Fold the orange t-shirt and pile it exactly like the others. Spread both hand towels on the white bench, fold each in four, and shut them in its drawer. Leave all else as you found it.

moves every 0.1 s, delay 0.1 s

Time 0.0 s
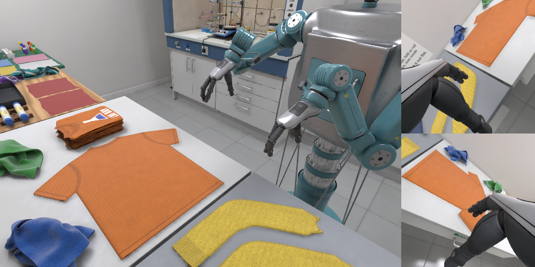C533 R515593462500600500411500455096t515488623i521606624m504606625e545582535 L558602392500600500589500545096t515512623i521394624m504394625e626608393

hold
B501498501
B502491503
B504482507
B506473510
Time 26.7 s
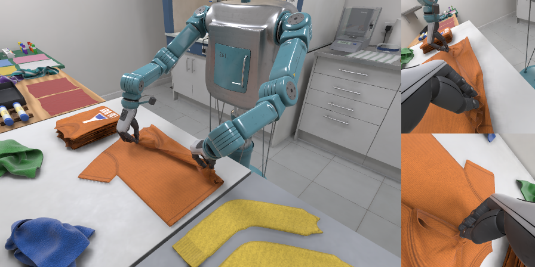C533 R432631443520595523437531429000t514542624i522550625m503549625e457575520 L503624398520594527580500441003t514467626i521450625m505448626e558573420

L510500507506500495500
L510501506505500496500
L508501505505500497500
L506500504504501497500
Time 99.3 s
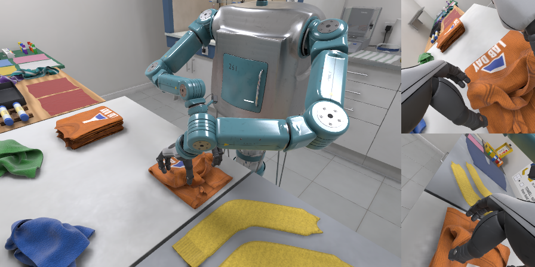C533 R505621406500600499542499409075t515502625i521592625m504592625e455580488 L480621382500600500578500438075t515498624i521408626m504408626e567572370

R495493506494497495500 L494493505494503494500
R493492508492496493500 L492492507493503492500
R493493508492496493500 L492493507493502492500
R494495508492496493500 L492495506493503492500
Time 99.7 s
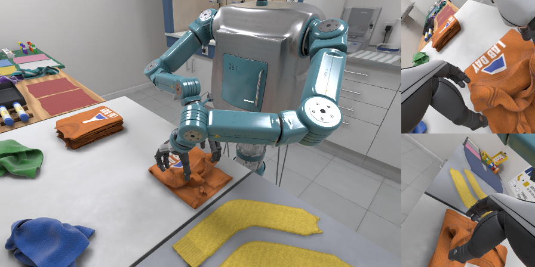C533 R503619408506600492545490411075t515502625i521592625m504592625e452580494 L478619384507599493576490436075t515498624i521408626m504408626e562569371

R494497508491496493500e491499523 L492496506492503492500
R493498508491496493500 L492497507492503492500
R493499508491496492500 L492498508492503492500
R493501508490496492500 L493500508491503491500
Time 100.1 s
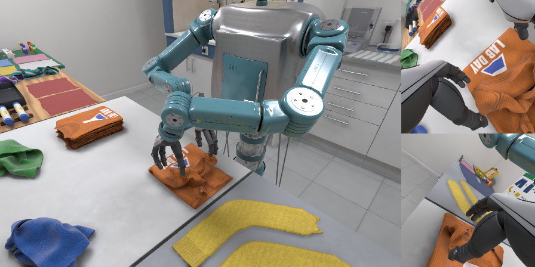C533 R501617411517597481549475416075t515502625i521592625m504592625e448580504 L475617386518597482571474435075t515498624i521408626m504408626e552565374

R493503508490497491500 L492502508490503490500
R492508509490498490500 L491507509490502490500
R491512509489499490500 L491510509490500490500
R492513507490500491500 L493511508490500490500
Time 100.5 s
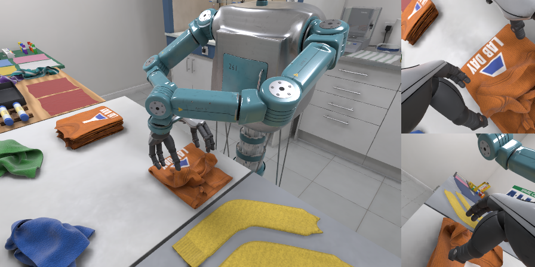C533 R499618414530590468548457424075t515502625i521592625m504592625e447581513 L472618389530590468564456437075t515498624i521408626m504408626e541561380

R495511504491501492500 L496508505490500491500
R502506498494500494500 L502504498494500495500
R508502492 L508502492
R512499487 L512501487500500500500
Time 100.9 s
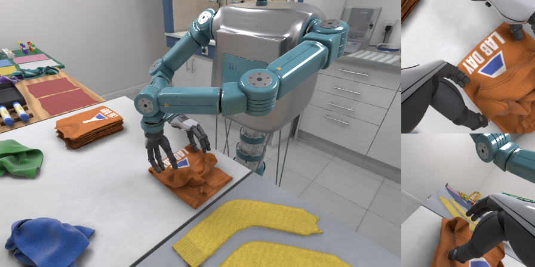C533 R497622415540581457542442430075t515502625i521592625m504592625e452588520 L471621390541581457558441444075t515498624i521408626m504408626e533559389

R514500486 L514500486
R513499487500500501500 L513499487
R512498488501500501500 L512499488501500501500e513498485
R511497488501500501500e496493483 L511498488
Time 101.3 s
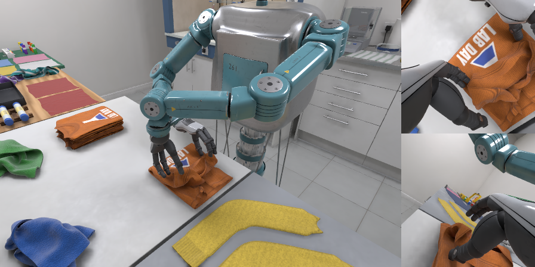C533 R503622409541581457542442430075t515502625i521592625m504592625e454589514 L476621385540581457558441444075t515498624i521408626m504408626e539560383

R511497488501500501500e496492483 L510496488502500501500
R510497489502500502500e498493484 L510497489502500502500
R510497490502500502500e499495485 L510497490502500502500
R510497490502500503500 L510497490503500502500
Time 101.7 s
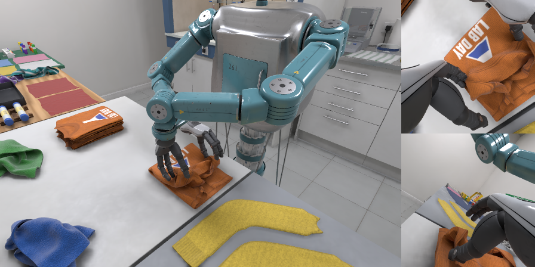C533 R507621405539582459543444429075t515502625i521592625m504592625e452586507 L481620380539583459559444442075t515498624i521408626m504408626e544560377

R510497491503500503500 L509497490503500503500
R509497491504500503500 L509498490503500503500
R509497491504500503500 L509498491503500503500
R508497491503500503500 L508498492503500503500
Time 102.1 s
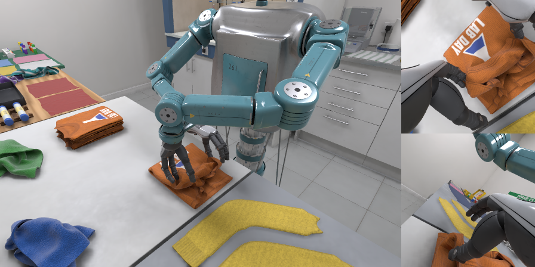C533 R511620401536586463545449427075t515502625i521592625m504592625e453585500 L485619376535586462561448440075t515498624i521408626m504408626e551560373

R508497492503500503500 L508498492503500503500
R508498492503500503500 L508498492503500503500
R507498492502500503500 L507498492503500503500
R504498495501500502500 L504499495
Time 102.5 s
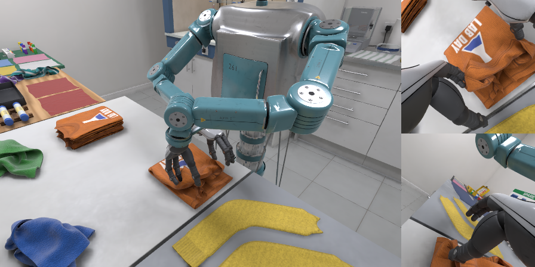C533 R514619397532589467547455424075t515502625i521592625m504592625e455585495 L488618372531589466563454438075t515498624i521408626m504408626e556561369

hold
hold
hold
hold
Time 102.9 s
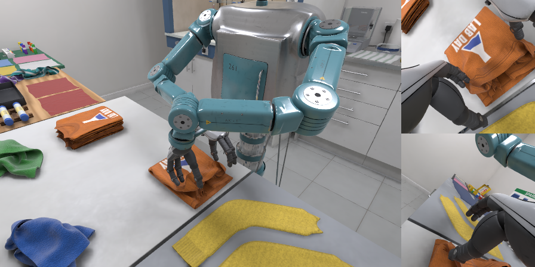C533 R515618396530590468548457424075t515502625i521592625m504592625e456585493 L489618371530590467564456437075t515498624i521408626m504408626e558561369

hold
hold
hold
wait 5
B499498503
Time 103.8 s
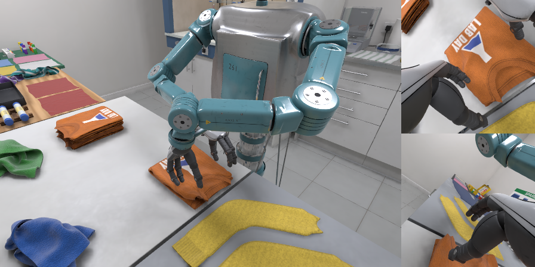C533 R515618396530590468548456424075t515502625i521592625m504592625e456585493 L489618371530590467564456437075t515498624i521408626m504408626e558561369

B496490512
B493480525
L500499502 B490469539
B487460550
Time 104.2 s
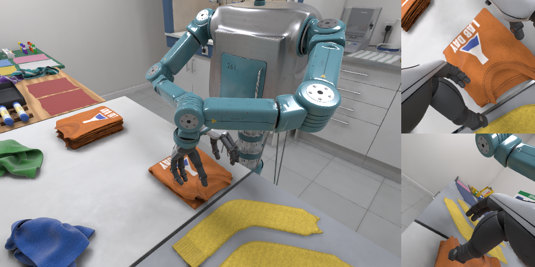C533 R518618399532590469552457427075t515502625i521592625m504592625e454585493 L492618373532590469567456441075t515498624i521408626m504408626e561561373

B485452559
B483446566
B482442571
B482441574
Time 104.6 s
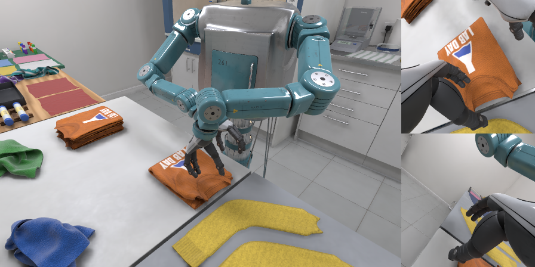C533 R524618413537590476565457438075t515502625i521592625m504592625e444585493 L504618383537590476577456454075t515498624i521408626m504408626e571561394

R500500500 B483441573
B484443570
B484447566
B485453559
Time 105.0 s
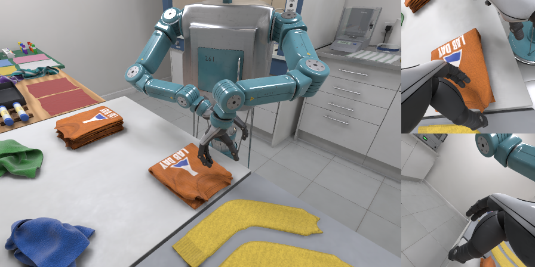C533 R527618431541590485577456454075t515502625i521592625m504592625e432585491 L515618397541590484585456473075t515498624i521408626m504408626e578561422

B488461549
B491470537
B493480525
B496491512
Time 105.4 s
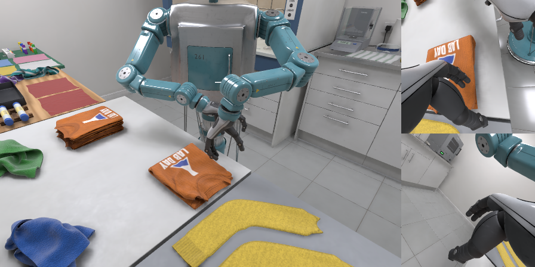C533 R527618442543590491583456465075t515502625i521592625m504592625e424585488 L520618406543590490588456485075t515498624i521408626m504408626e579561442

hold
hold
hold
hold
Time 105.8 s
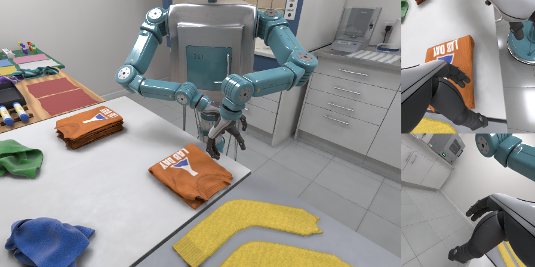C533 R528618442543590491583457466075t515502625i521592625m504592625e423585487 L521618407543590491589456486075t515498624i521408626m504408626e579561445

hold
hold
R488497508500502501500i500498500m500499500 L499497500500496503500t500498500m500501500
R476493518500504502500t500506500i500494500m500495500 L498495500499492506500t500494500i500506500m500505500
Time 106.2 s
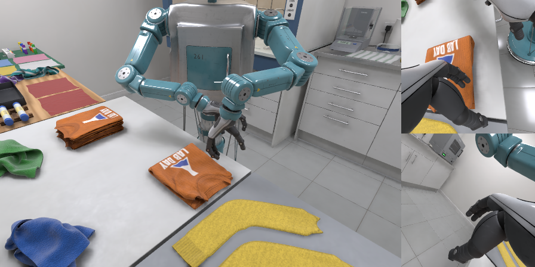C533 R528618443543590491583457466075t515502625i521592625m504592625e423585487 L521618407543590491589456486075t515498624i521408626m504408626e579561445

R469491522500504502500t500510500i500494500 L498493500499490507500i500510500
R469491520500504502500t500505500i500494500m500495500 L498494501499490507500t500495500i500504500m500505500
R469492519500504502500t500504500i500495500m500495500 L497494501499489508500t500495500i500504500m500505500
R469492519500505502500t500503500m500495500 L497494501499489508500t500499500i500500499m500500499
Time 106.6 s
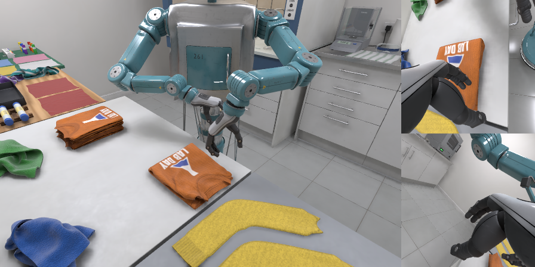C533 R515615451540591488582459461062t515509625i521585625m504587625e412586496 L519615407535594495594465500063t515493624i521415626m504414626e583562446

R469492518500505502500t500502500m500499500 L496494502499489508500t500496500i500504499m500501499
R468493516500505502500t500507500i500495500m500498500 L496495503499489508500t500498500i500502500m500503500
R468493514499504502500t500500499i500499500m500499500 L496495503499488508500t500497500m500502500
R469494513500505503500t500504500i500497500m500497500 L495495503499488509500t500493500i500504500m500503500
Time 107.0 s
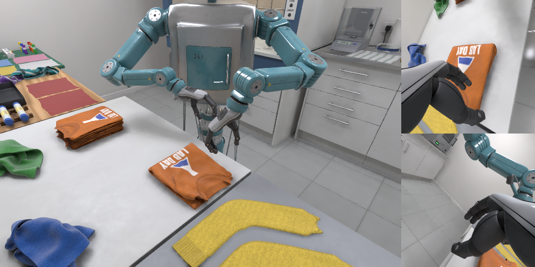C533 R501611459536592485580461455053t515513625i521580625m504583625e401584506 L517613408524597499596477516057t515489624i521418625m504417625e589563448

R469494510500505503500t500498500i500502500m500499500 L495496503499488509500t500499500i500501500m500501500
R470495507500505503500 L494496504499488509500i500499500
R472496504500506502500 L494497505499487509500
R474497500500506502500 L494497505499486510500i500499500
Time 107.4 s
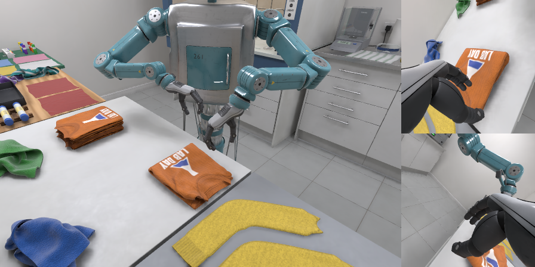C533 R488609462531593482578464449054t515513624i521581625m504582625e392578516 L514611410511599500594489534053t515487624i521419625m504418625e594566451

R476498495499505502500 L494499505498486509500t500501500
R478499491499503501500 L493500507497485507500
R477501487499501499500 L491501508496484506500
R475501483499500498500 L490501509495483505500
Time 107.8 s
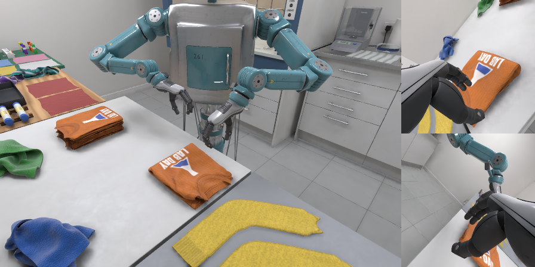C533 R478608460529593479575464445054t515512624i521582625m504582625e386573522 L511611413499600498585502553055t515488624i521418625m504418625e598570455

R473501480498499498500 L488501511494483505500
R471502478498499498500 L487501512494483505500
R469502477498499498500 L487501513494483504500e489516505
R469502476498500498500 L486501513495483504500
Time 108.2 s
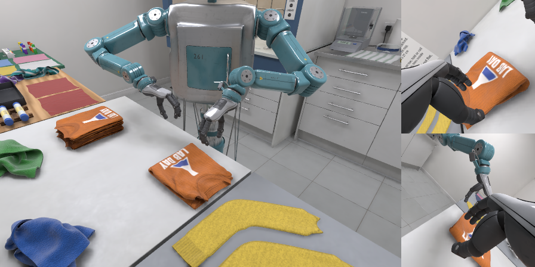C533 R467609452532592477575461446055t515512624i521582625m504582625e382564523 L506611417493599489569513572055t515488624i521418625m504418625e597576458

R470502476498500498500 L486501513495483504500
R472503477498499497500 L486502513494483504500
R475503479498499497500 L486502513494484504500
R478503481498499497500 L486502513495484504500
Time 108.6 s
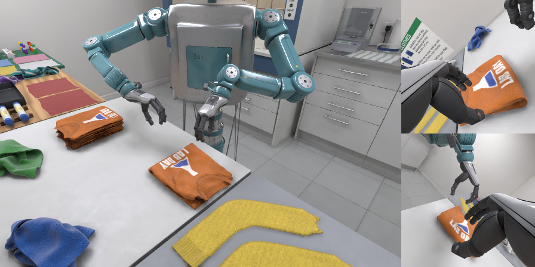C533 R454610442536590475573456448055t515512624i521582625m504582625e381562523 L500611422491597479548523585055t515488624i521418625m504418625e589584460

R481503483 L486501512495484504500
R484504485498499498500 L486502512494485504500
R489505486498500498500 L487504511493486502500
R493507485498500497500 L488506511493486500500
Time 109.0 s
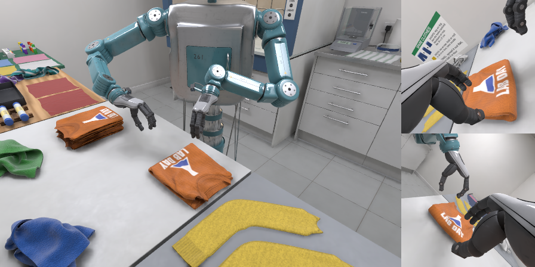C533 R447611435539588473573453450055t515512624i521582625m504582625e383566522 L494612427491595470526532591055t515488624i521418625m504418625e578592465

R498509483498500497500 L487508511492487500500
R502511481498499497500 L487510510492487500500e472508510
R505512478498499498500 L487512509493488500500
R507513477498500498500 L487512509493488500500
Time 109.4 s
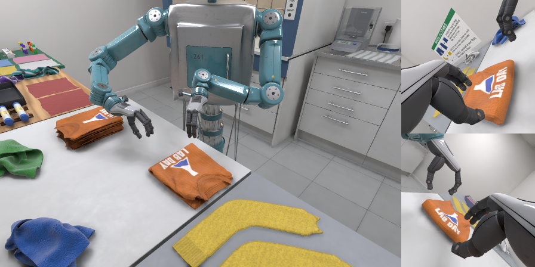C533 R446615427543585471571448452055t515512624i521582625m504582625e387573518 L489615431498591458508542590055t515488624i521418625m504418625e566597469

R509515477498500498500 L488514510493488501500
R511515477498500497500e519512479 L488514510493489501500
R512515477e521511479 L488514509494489500500
R512514480499500498500e521511481 L488513508494490500500
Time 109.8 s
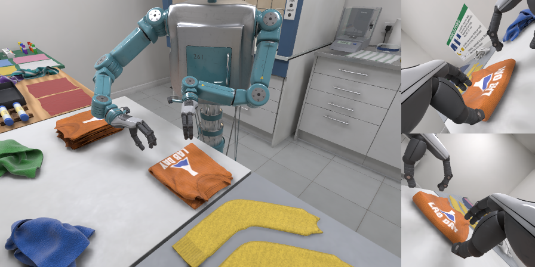C533 R451621417547583469569444454055t515512624i521582625m504582625e395579509 L484621435505586449493551586055t515488624i521418625m504418625e555599475

R508509488 L492508505496494500500
R503503495
hold
hold
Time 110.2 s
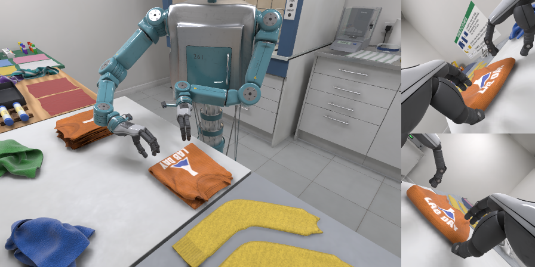C533 R453624413548582469568443455055t515512624i521582625m504582625e401582504 L482624436509584446486555583055t515488624i521418625m504418625e548600480

hold
R501502499 L500502499
R503504497 L500504498
R505505495 L500506496
R506506494 L500506495
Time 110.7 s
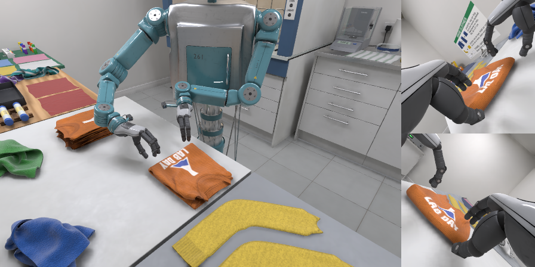C533 R454625412548582468568443455055t515512624i521582625m504582625e402582503 L482624436509584446487554583055t515488624i521418625m504418625e548600480

R506507493 L500507494
R507508492 L500509492
R508509492 L501510491
R509509493 L501510490
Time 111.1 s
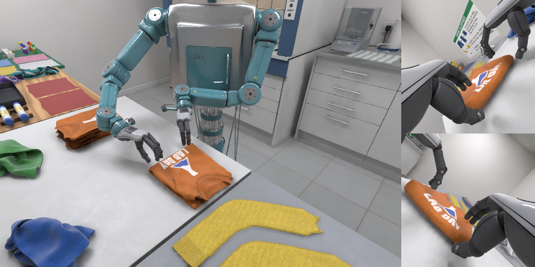C533 R456627410548582469568443455055t515512624i521582625m504582625e406584500 L482627434509584446487554583055t515488624i521418625m504418625e548600480

R508507494 L501507490e500496494
R507504494 L501503491e500494491
R507502495 L502501492e501494490
R507502496 L502501493e501496492
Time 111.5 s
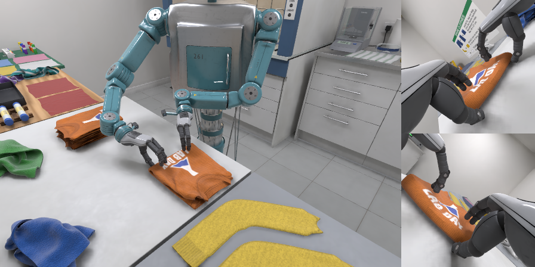C533 R460630406548582468568443455054t515513624i521582625m504582625e410585497 L482630429509584446487555583054t515488624i521418625m504418625e548599478

Rt500499500 L501501495e500498495
Lt500501500
Rt500498500
Lt500502500
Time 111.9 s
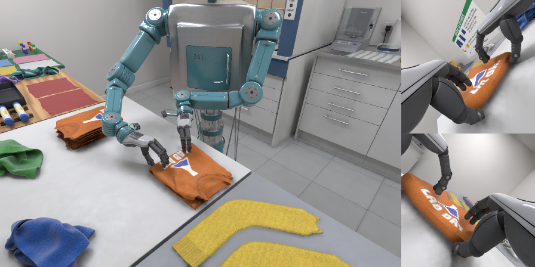C533 R462630405548582468568443455054t515513624i521582625m504582625e411585496 L483630427509584446487554583054t515487624i521418625m504418625e548597475

hold
Rt500504500i500495500m500495500 L500502500t500495500i500505500m500505500
Rt500505500
R499503500i500495500m500495500 L500503500t500495500i500505500m500505500
R499503500t500504500i500495500m500495500 L500502501t500496500i500505500m500505500
Rt500504500i500496500m500495500 L500502501t500497500i500505500m500505500
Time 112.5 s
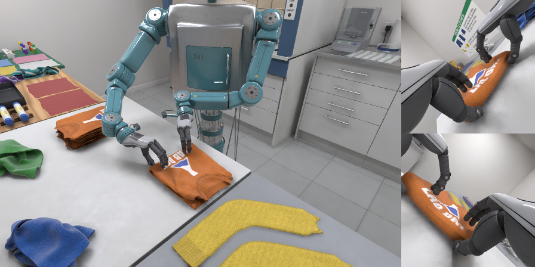C533 R461631405548582468568443454044t516518624i521577625m504576625e411585496 L483631427509584446487554583044t515482624i521423625m504423625e548598475

R500502501i500495500m500495500 Lt500497500i500505500m500505500
R500502500t500503500i500496500m500495500 L500502500t500497500i500505500m500505500
R500502500t500503500i500496500m500495500 L500502501t500497500i500505500m500505500
R500502500t500503500i500496500m500495500 L500502501t500497500i500505500m500505500
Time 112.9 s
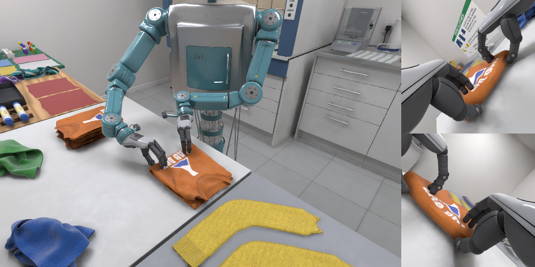C533 R461631405548582468568443454033t516522624i521571625m504570625e412585496 L483632428509584446487554583033t516478624i521430625m504430625e548598476

R499503500t500503500i500496500m500495500 L500502500t500497500i500505500m500505500
Rt500503500i500496500m500495500 L500502500i500505500m500505500
R500503500t499503500i500496500m500495500 L501502500t499497500i500505500m500505500
R500503500t499503500i500496500m500495500 L501502500i500505500m500505500
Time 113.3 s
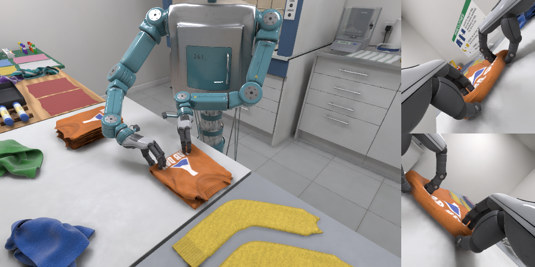C533 R461632406548582468568443455024t516527624i521566625m504564625e412586496 L483632428509584446487554583023t516474624i521436625m504436625e548598476

Rt499503500i500496500m500495500 L500503500t499497501i500505500m500505500
R500502500i500496500m500495500 L500503501t500497501i500505500m500505500
R500503500t500502501i500496500m500494500 Lt500497501i500506500m500505500
Rt500502501i500495500m500494500 L501503500t500496500i500506500m500506500
